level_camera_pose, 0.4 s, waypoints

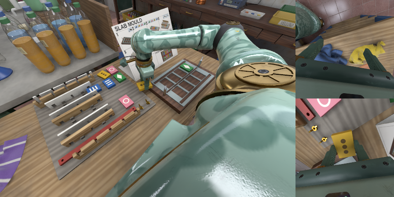R -16 410 391, -1 100 -2, -38 2 93, 48. L -474 299 -424, -1 100 1, -98 -1 -22, 110. Base. Head -48 54. Camera 1311, 0 81 59, 100 0 0
R496603348499600498462502593048 L381575144499600501402499478110 B500500500 E500500

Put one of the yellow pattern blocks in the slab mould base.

R514602357498600496513504599036
